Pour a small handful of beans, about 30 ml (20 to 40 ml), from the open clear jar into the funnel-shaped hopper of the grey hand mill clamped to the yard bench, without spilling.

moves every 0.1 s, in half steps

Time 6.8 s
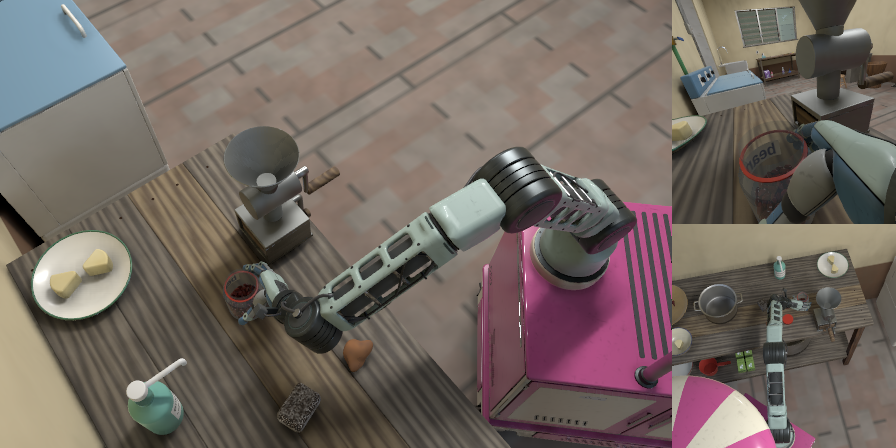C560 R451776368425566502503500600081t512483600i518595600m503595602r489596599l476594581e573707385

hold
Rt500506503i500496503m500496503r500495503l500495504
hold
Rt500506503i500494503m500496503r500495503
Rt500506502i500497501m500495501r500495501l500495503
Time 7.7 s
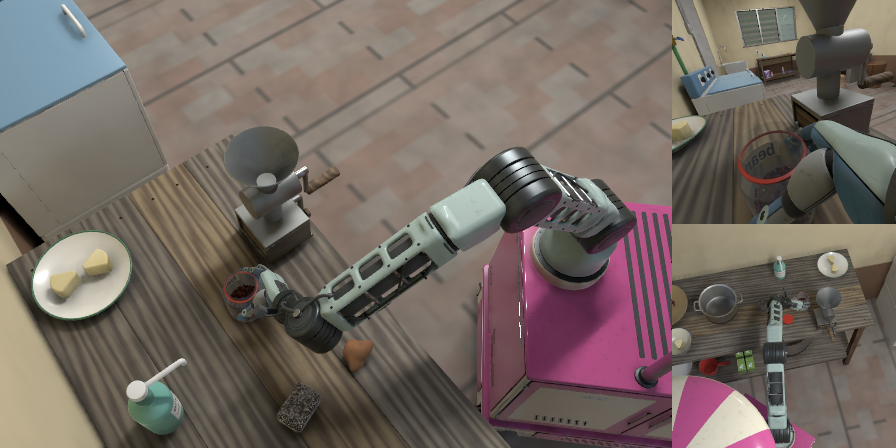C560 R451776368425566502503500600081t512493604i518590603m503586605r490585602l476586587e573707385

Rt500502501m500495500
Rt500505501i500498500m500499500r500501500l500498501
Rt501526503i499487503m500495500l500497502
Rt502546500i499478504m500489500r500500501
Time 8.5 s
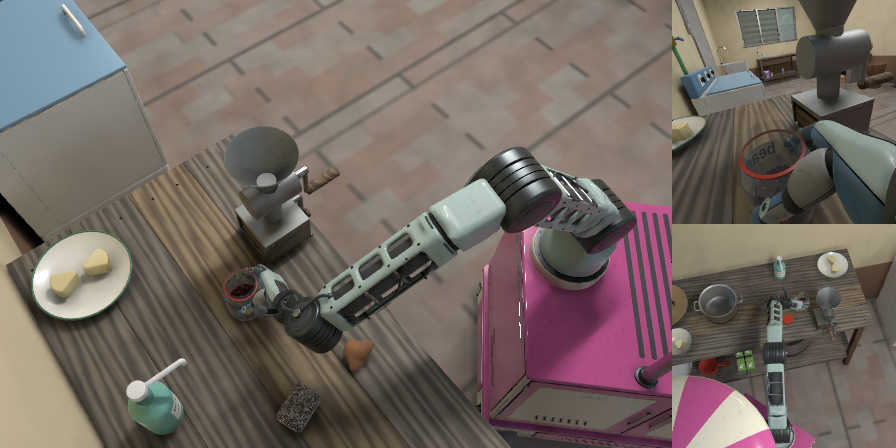C560 R451776368425566502503500600073t513499606i517587604m503583605r489581602l477582589e573707385

Rt501548490
R502494499
R502478499
R501458502t503551491i499476503m500483499r501493500
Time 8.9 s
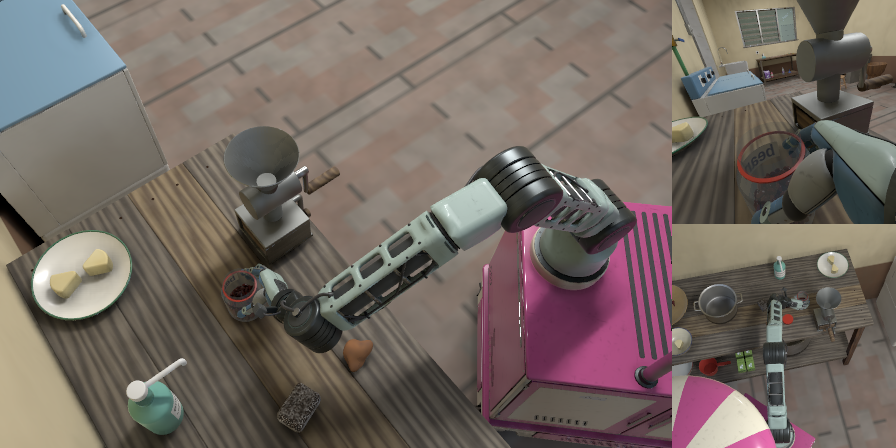C560 R451774368425566502503500600073t512497605i518585605m503582606r489580603l477581590e574706385

R502438506497500500500
R502422506492498499500
R503404503484496500500
R504398505479496500500
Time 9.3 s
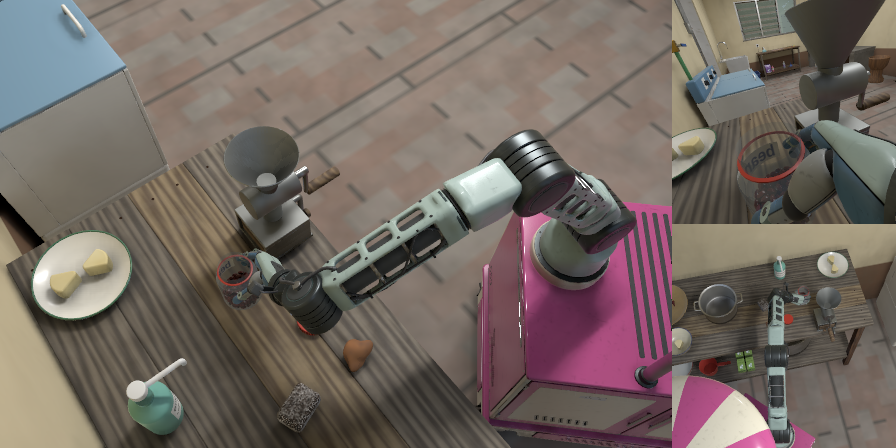C560 R451756368425566495501508600074t512497605i518585605m502582606r489580602l477581590e578701390

R502394506476496499500
R502394506476494499500
R502392506474494501500
R504394507474494501500e511482538
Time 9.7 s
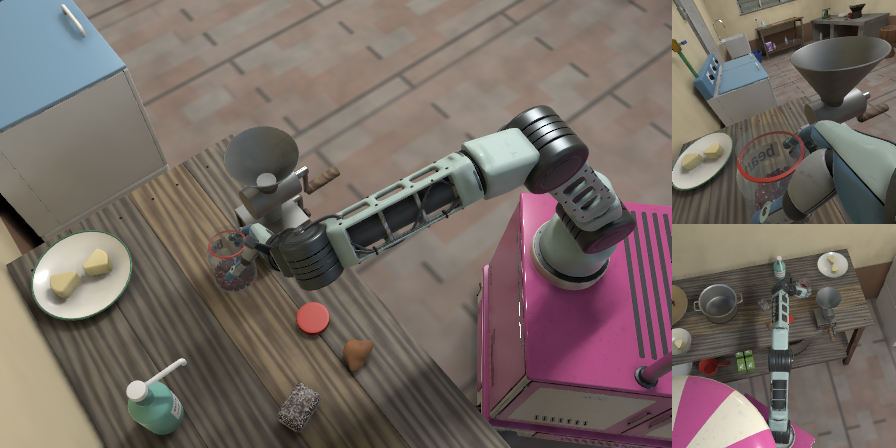C560 R452734369426564481497526596074t512497605i518585605m502582606r489580602l477581590e583696397

R504394507476494499500e507488536
R505394509473494499500e503490531
R510396515470494499500
R518406524467496499500
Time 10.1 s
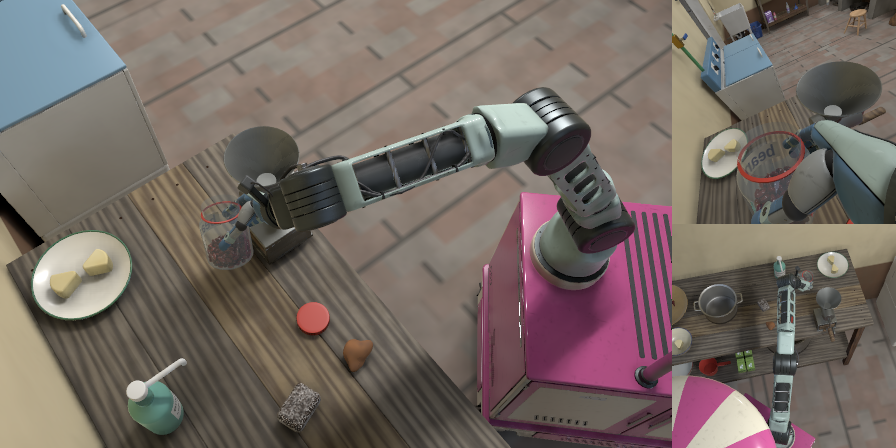C560 R453712372427559465494546589074t512497605i518585605m502582606r489580602l477581590e584693405

R526424530465496499500
R531442537465494499500
R536462543463496497500
R539476546465496496500
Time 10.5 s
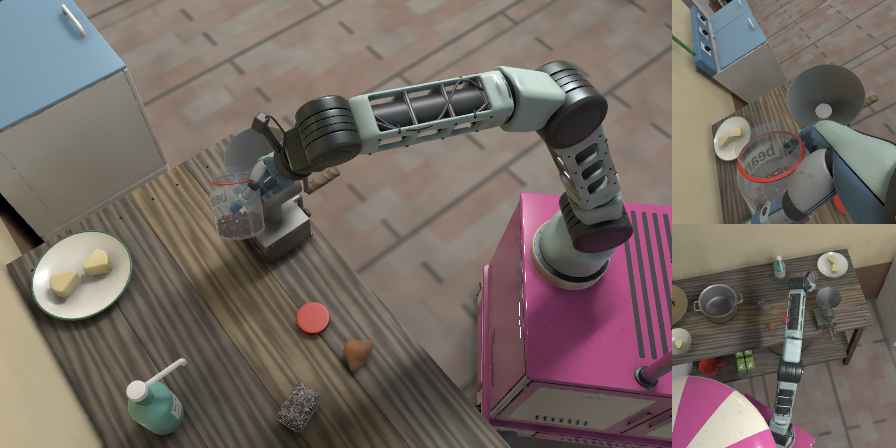C560 R460701379430549448493568573073t512497605i518585605m502582606r489580602l477581590e591688414

R540486547468496496500
R538492544469498497500
R533494535475498498500
R526496528480498498500
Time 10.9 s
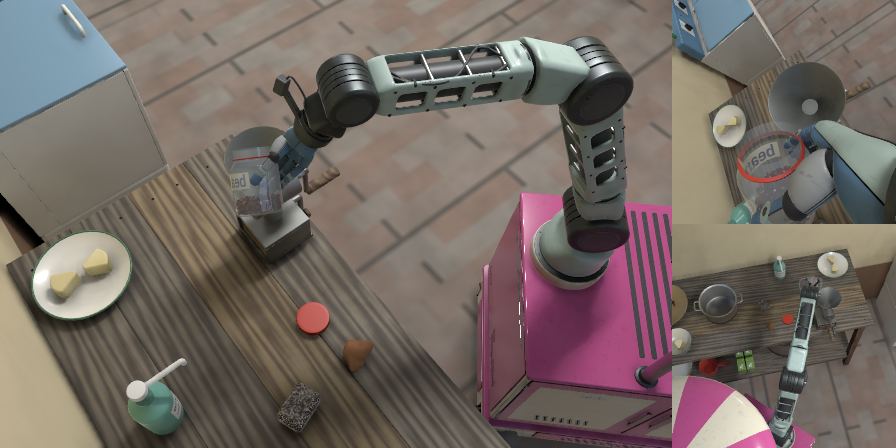C560 R467700387432538438493581558073t512497605i518585605m502582606r489580602l477581590e602683423

R518496519486498499500i499477503m502483499r501492500
R513496512490498498500
hold
R504498502
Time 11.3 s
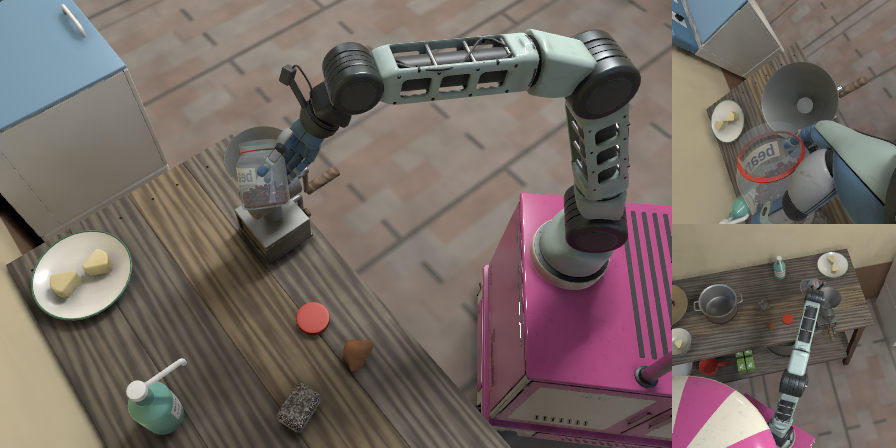C560 R469700390433535435493585552074t512497605i518585605m503582606r489580602l477581590e605681425

hold
hold
hold
hold
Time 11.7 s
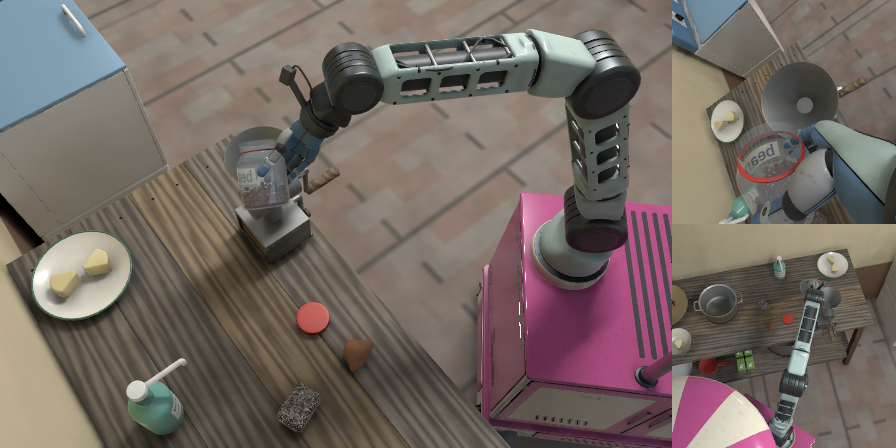C560 R469700390433535435493585553074t512497605i518585605m503582606r489580602l477581590e605681425

hold
hold
hold
hold
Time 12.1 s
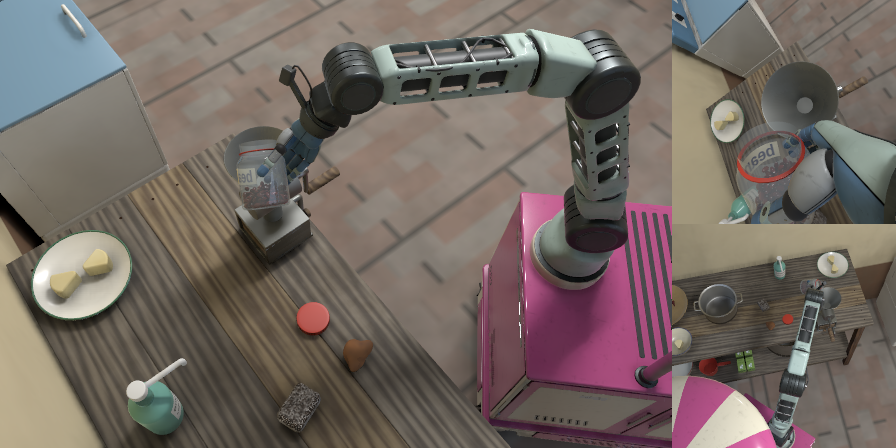C560 R469700389433535435493585553074t512497605i518585605m503582606r489580602l477581590e605682425

hold
hold
Ri499478503r500492500
hold
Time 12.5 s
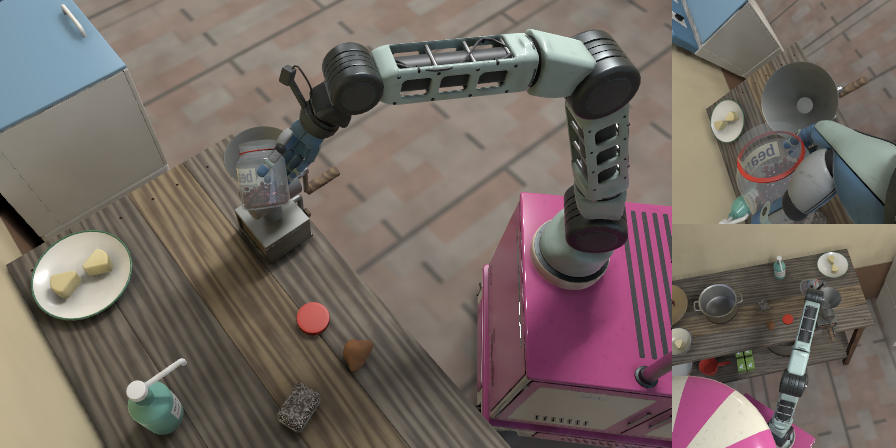C560 R469700389433535435493585553074t512497605i518586605m503582606r489580602l477581590e605682425

hold
hold
hold
R503496497
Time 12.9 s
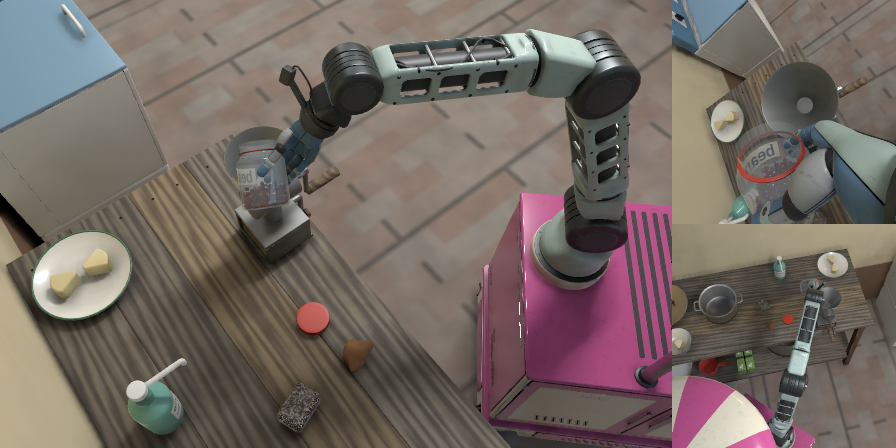C560 R469700389433535435493585553074t512498605i518586605m503582606r489580602l477581590e605682425

R503496500
R501498507492500499500
R499500517483500499500
R498502525473500496500
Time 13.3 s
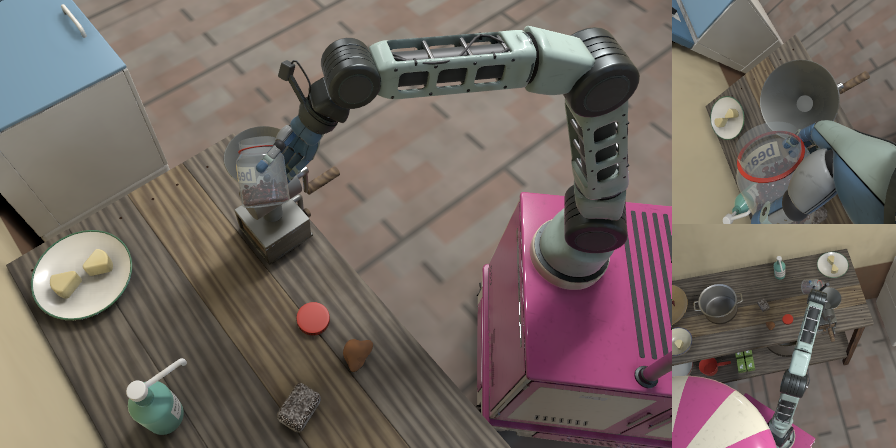C560 R468700392433530432494589545074t512498605i518586605m503582606r489580602l477581590e605682426

R498500528465500496500
R496504527462500495500
R497508518462500495500
R499508511462500495500
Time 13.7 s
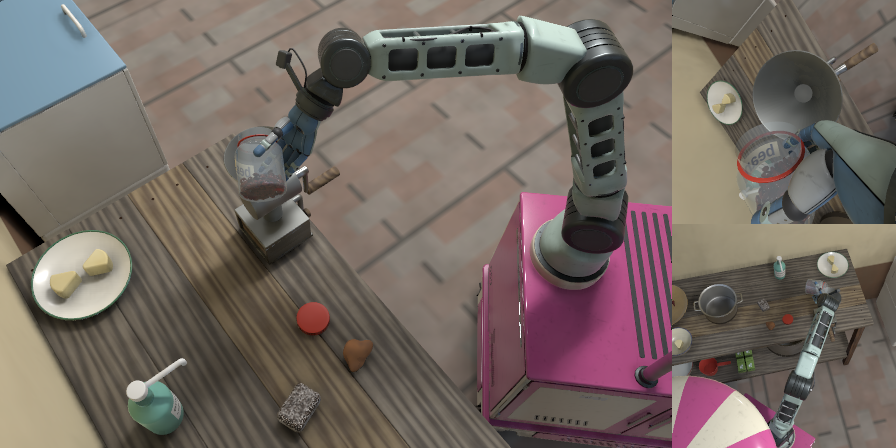C560 R467701396434512426498598519074t512498605i518586605m503582606r489580602l477581590e605682432

R501504510462500495500t504553489i499473503m500484499r501493500e499504533
R502500512462500495500
R502498514461500494500
R502498512462500495500
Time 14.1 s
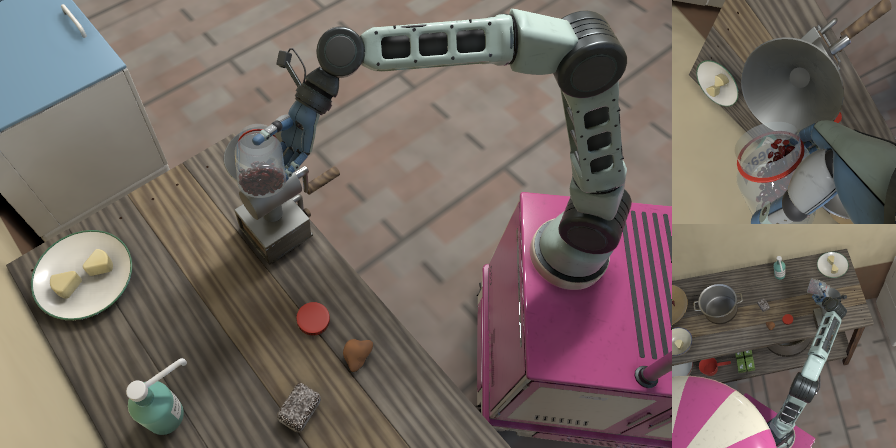C560 R467701399434494425502599490074t512498605i518586605m503582606r489580602l477581590e604683438

R500500513462500495500
R500500513462500495500
R499502514462500495500
R502502514462500495500
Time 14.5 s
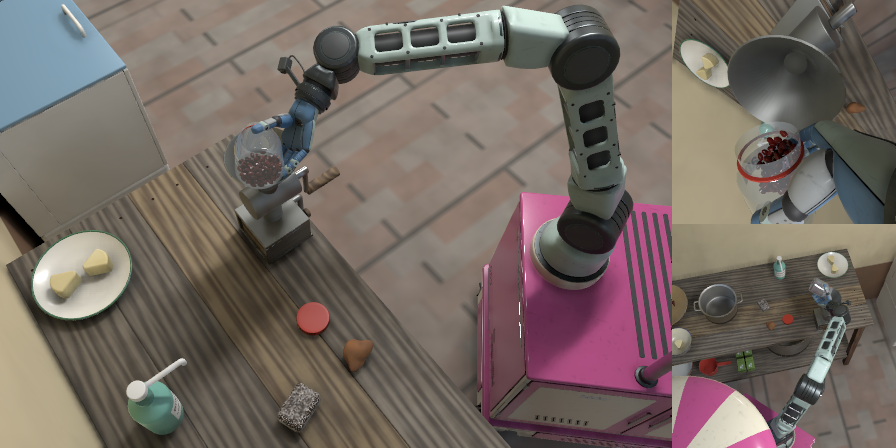C560 R466701402433475430505593462074t512498605i518586605m503582606r489580602l477581590e604684443

R501502517462500495500
R500494516462500495500
R500492513468500496500
R503498500497500500500
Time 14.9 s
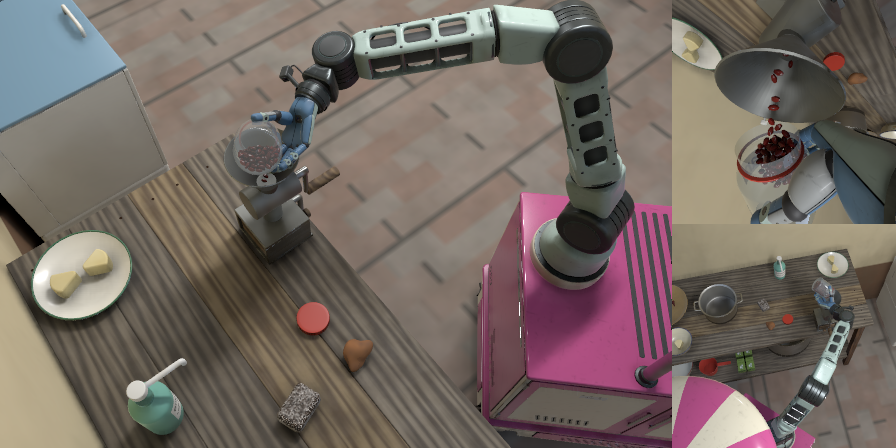C560 R466701405432461438508581441074t513498605i518586605m503582606r489580602l477581590e603686449

R502504487525498505500
R504498480536498506500
R504496483538500505500
R506490482539500506500
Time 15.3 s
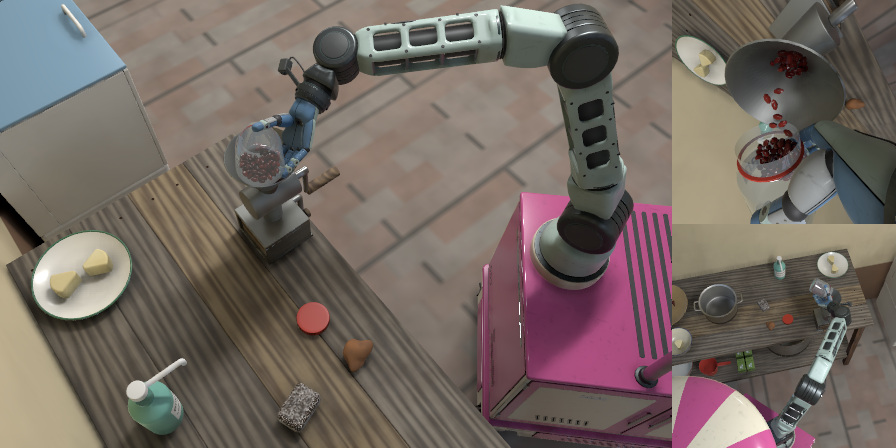C560 R467702402433477429505594465074t513498605i518586605m503582606r489580602l477581590e603684444

R503490482538500505500
R504492483538500505500
R505494485536500506500
R504496489528502505500
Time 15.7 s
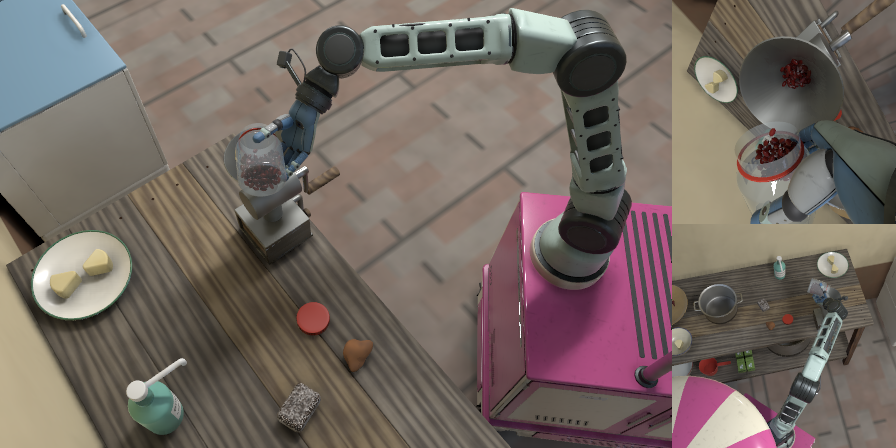C560 R467701398434494425501600492074t513498605i518586605m503582606r489580602l477581590e604683438

R502496493518502503500
R502498496
hold
hold
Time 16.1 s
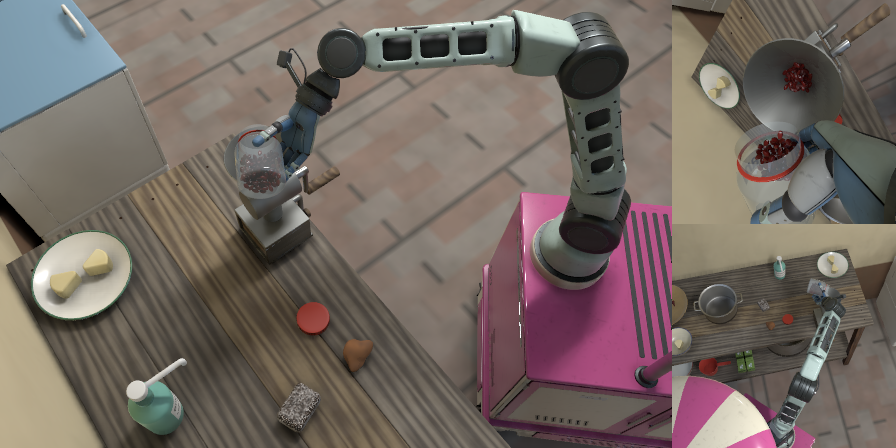C560 R467701398434498425500600497074t513498605i518586605m503582606r489580602l477581590e605683437

hold
hold
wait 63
R504496499503500500500
R503496497508500501500
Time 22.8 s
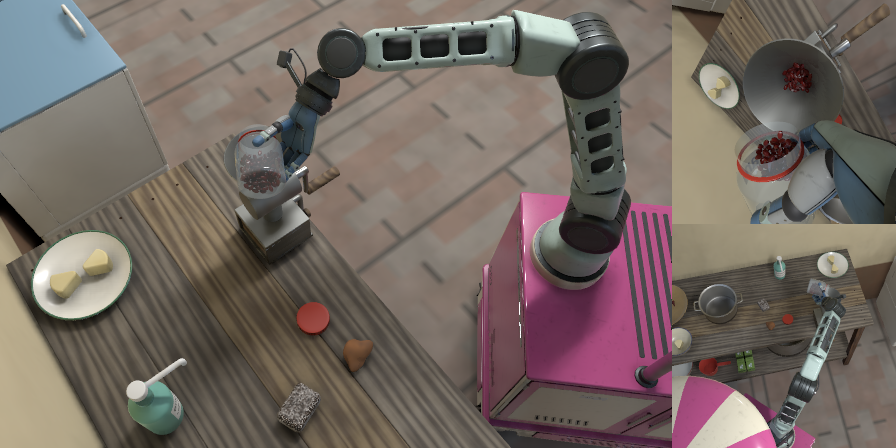C560 R467701398434498425500600497074t513498605i518586605m503582606r489580602l477581590e605683437

R502494493513500502500
R502492490518500503500
R505490488524500503500
R505490488529500504500
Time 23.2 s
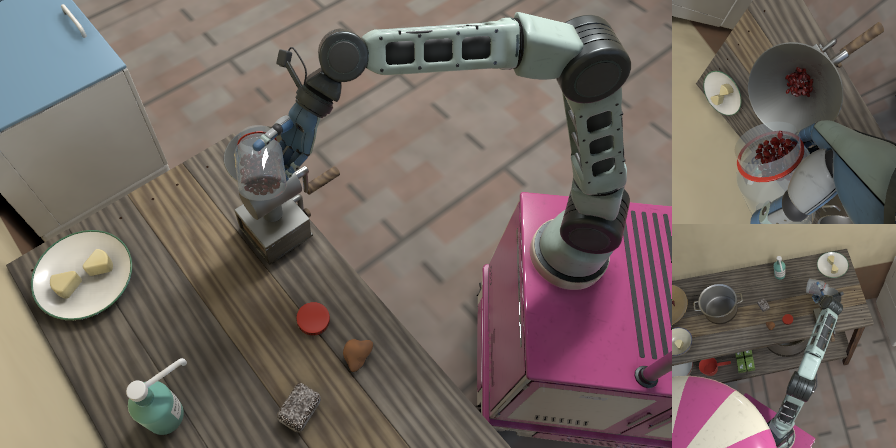C560 R467701396434507426498599511074t513498605i518586605m503582606r489580602l477581590e605682434

R504492489532500504500
R504492486535500504500
R505492485538500505500
R506492482538500505500
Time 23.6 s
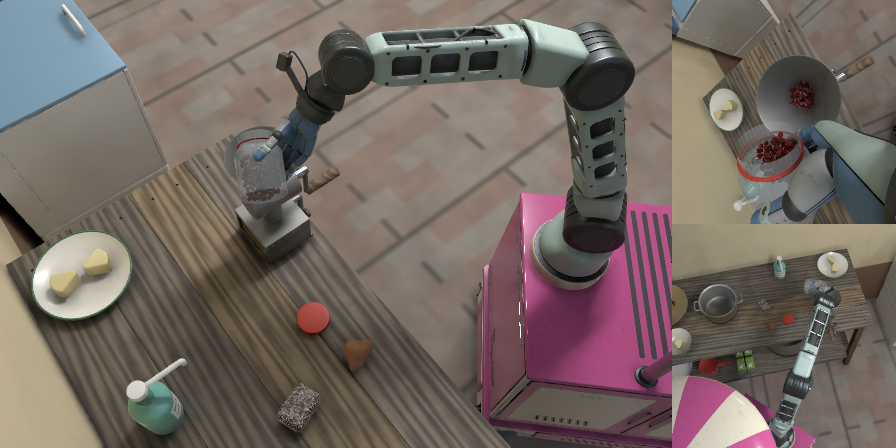C560 R468700394433524430495593536074t513498605i518586605m503582606r489580602l477581590e605682429

R503494479536500506500
R501494473536500506500
R496492467536500506500
R482488455538502505500
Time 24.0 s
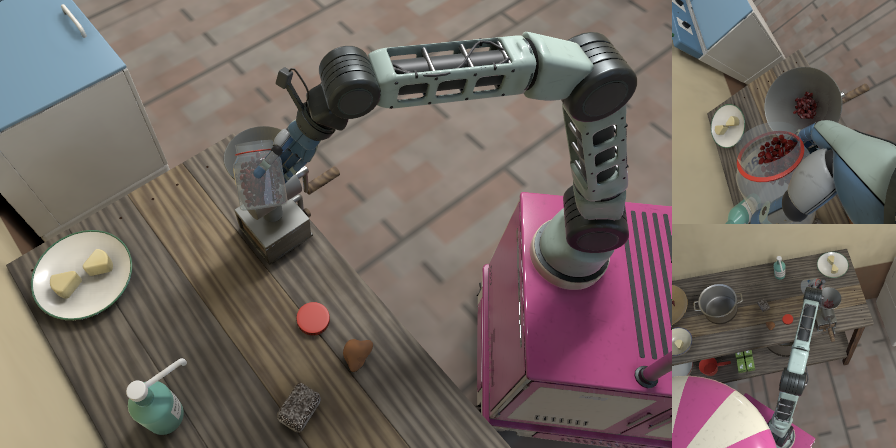C560 R467700389432540438492579560074t513498605i518586605m503582606r489580602l477581590e603682423

R468484443537504503500
R456488435535504504500
R452494434535504504500
R455518438538506505500
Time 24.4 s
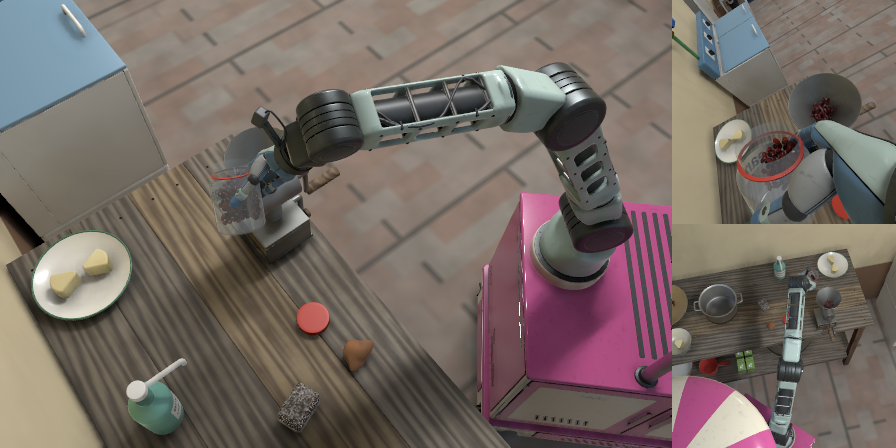C560 R458698377430553453492560580074t513498605i518586605m502582606r489580602l477581590e588690412

R466546450535506504500
R480574467532506504500e479520463
R490594482528506502500
R498600491525506502500
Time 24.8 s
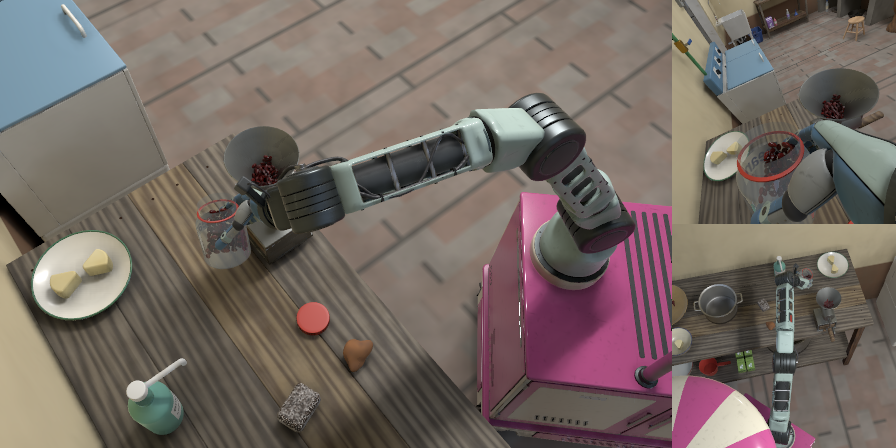C560 R452711370427561469495540591074t513498605i518586605m502582606r489580602l477581590e583695403

R500604494524504501500
R502604496524504501500
R502604496523506502500
R503604495523506502500
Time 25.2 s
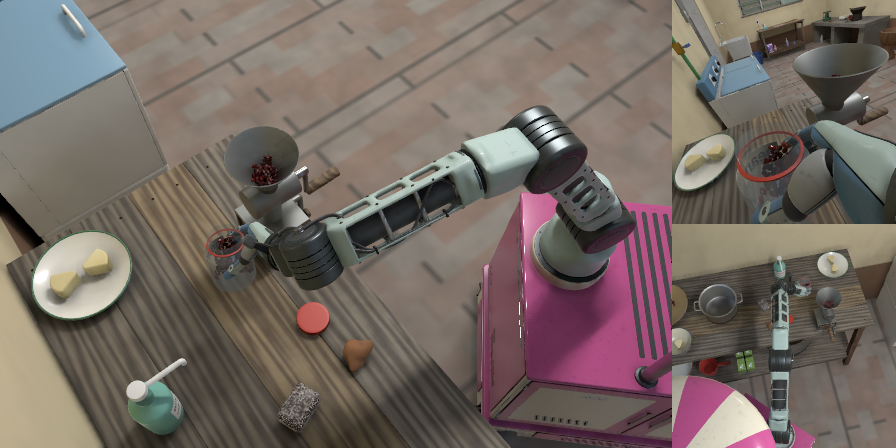C560 R451737368425564485498521598074t513498605i518586605m502582606r489579602l477581590e582696397

R503604497523506499500e478524471
R503600497523504499500e474528472
R503600497521504500500
R503586497516504500500
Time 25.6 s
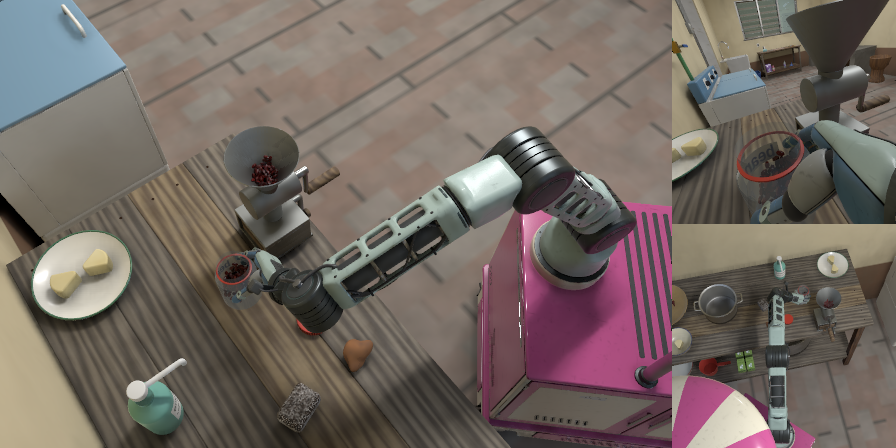C560 R451760368425566498501504600074t513497605i518586605m502582606r489579602l477581590e577702390

R503572497510504499500
R502556499504502502500
R502544499501500502500
R503526500
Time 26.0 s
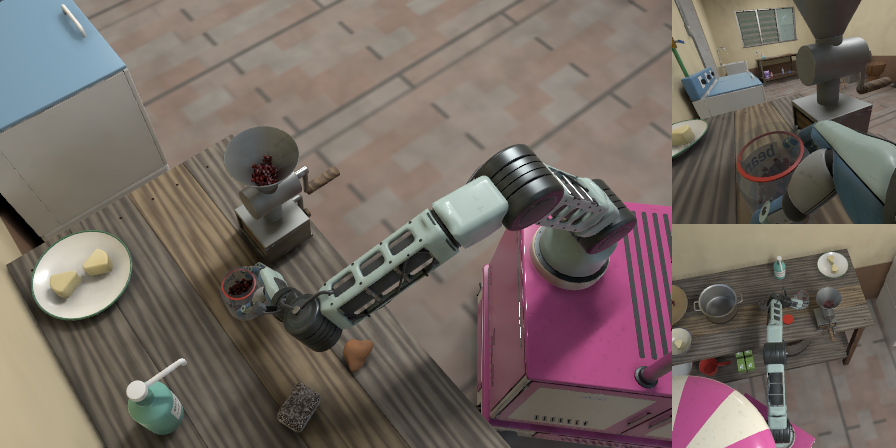C560 R451773368425566502503500600074t513497605i518586605m502582606r489579602l477581590e574706386

R503514500
R501504502
hold
hold
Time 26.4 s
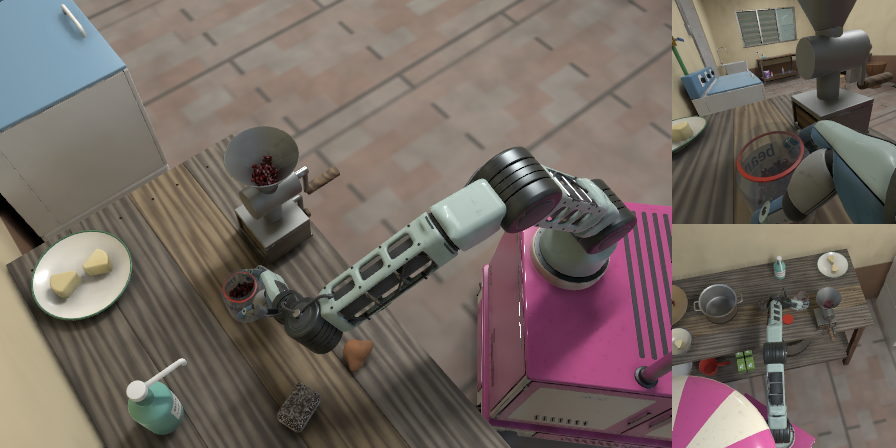C560 R451775368425566502503500600074t513497605i518586605m503581606r489579602l477581590e573707385

hold
hold
Rt501533499i499484503m501490500r500496500
Rt500506501i500497501m500498500r500499500
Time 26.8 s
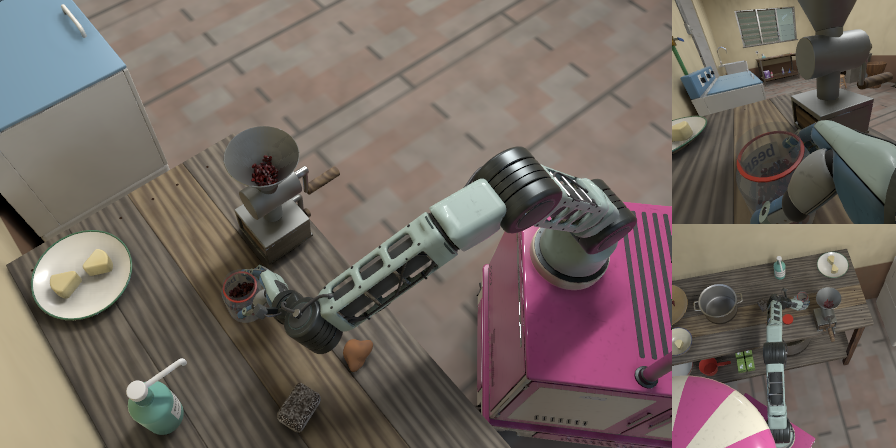C560 R451775368425566502503500600074t513497605i518586605m503582606r489579602l477581590e573707385

Rt500499500i500501500m500501500r500501500l500501500
Rt500498500i500502499m500503500r500503500l500502499
R502498499t500498500i500502499m500504500r500504500l500504498
Rt500497499i500504498m500508499r500509500l500507497
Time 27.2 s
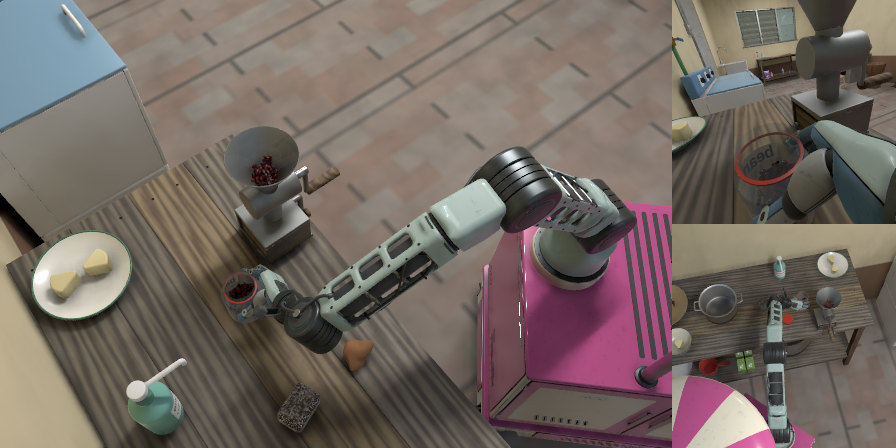C560 R451775368425566502503500600081t512492604i519589604m503584606r489582602l477581589e573707385

Rt501490495i499513492m500512495r500515496l500511493
Rt501489494i499515491m501510496
R501498502t501491495i499511493l500506496
Rt500498499i500502498l499504497
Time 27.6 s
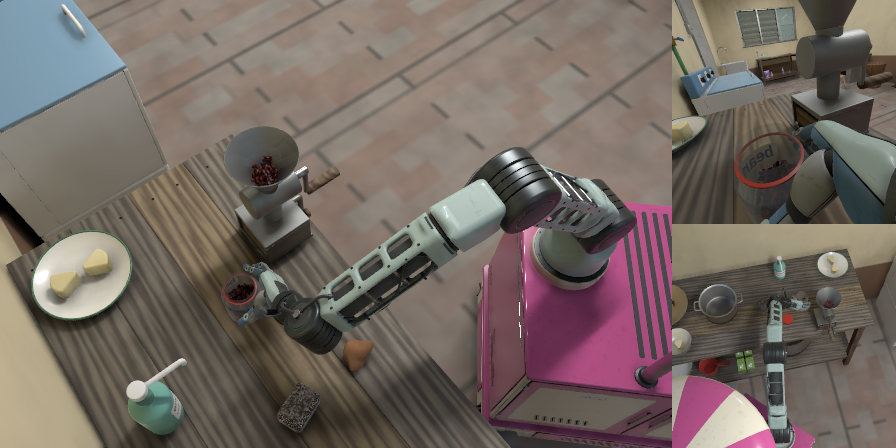C560 R451776367425566502503500600081t513481599i517600599m503596602r489596598l477592583e573707385

R507496502t501501501i500499500
R518490500m500501500
R533482498t500501500i501501499
R547476500t499500500
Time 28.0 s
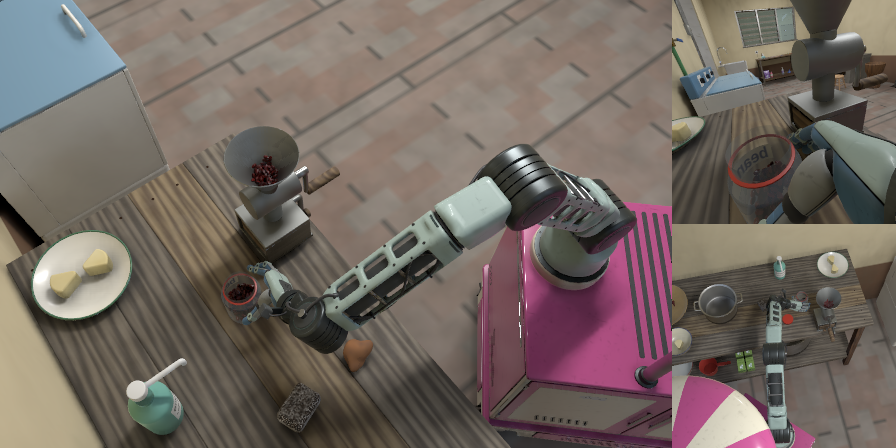C560 R455774367425566502503500600081t514482599i517595601m503597602r489597598l476594581e576704386

R554466499
R557452499i500503498
R557440499
R551436501
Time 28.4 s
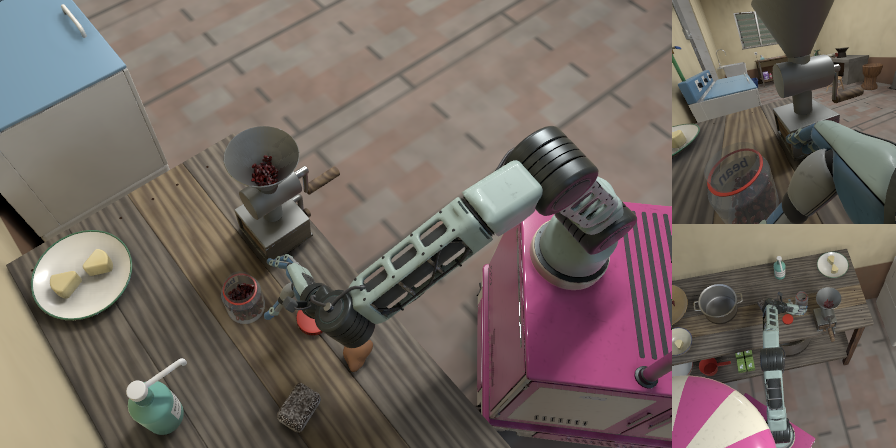C560 R465767367424566502503500600081t513482599i518595602m503597602r489597598l476594581e586696388

R541442499
R533448498
R526458499
R518470500
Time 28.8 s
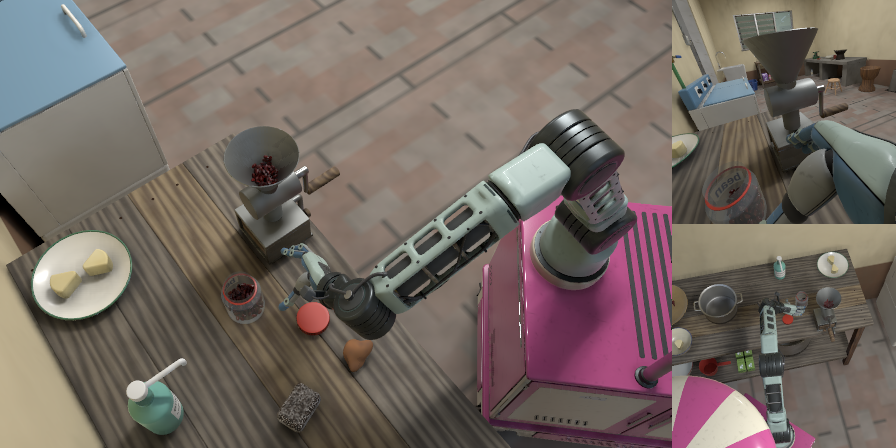C560 R473755367424566502503500600081t513482599i518595602m503597602r489597598l476594581e594691391

R513480500
hold
hold
R503498500
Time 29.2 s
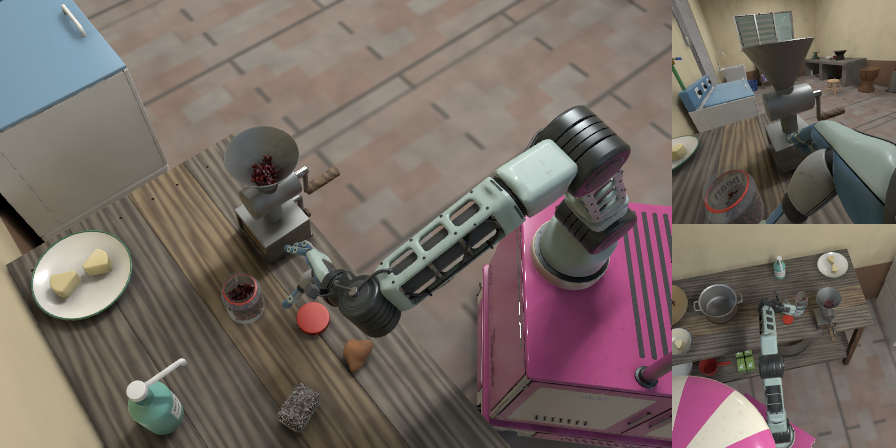C560 R475752367425566502503500600081t513482599i518595602m503597602r489597598l476594581e595690392

hold
hold
hold
R501496502
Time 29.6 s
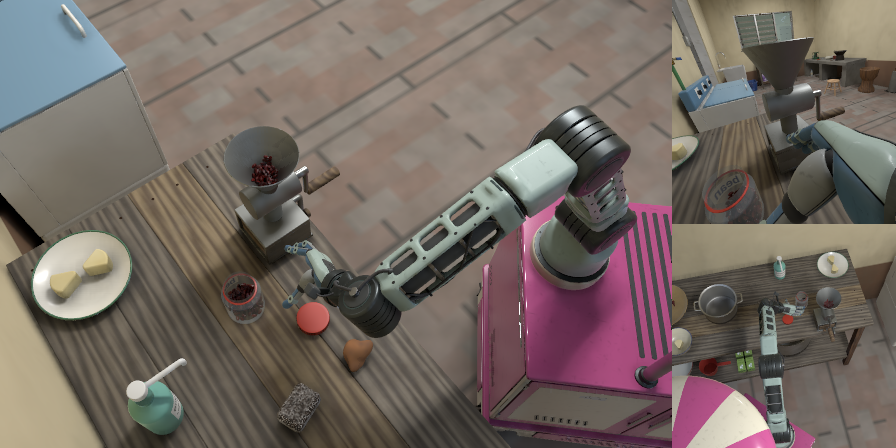C560 R475752367425566502503500600081t513482599i518595602m503597602r489597598l476594581e595690392

hold
hold
hold
hold
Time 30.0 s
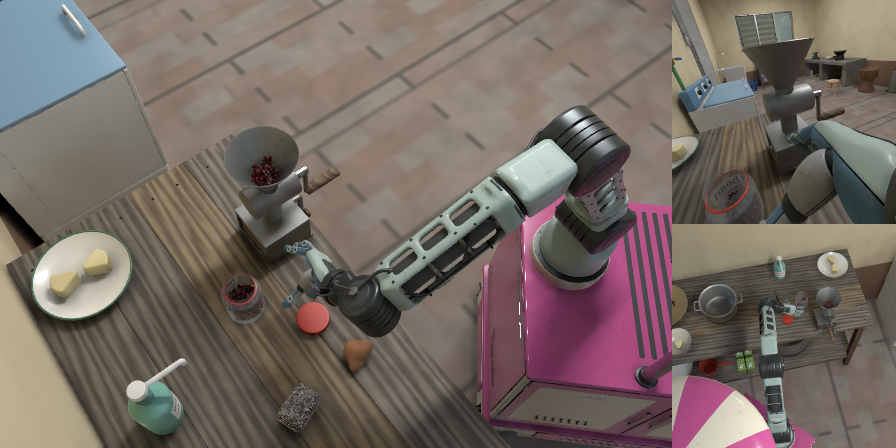C560 R475752367425566502503500600081t513482599i518595602m503597602r489597598l476594581e595690392

done
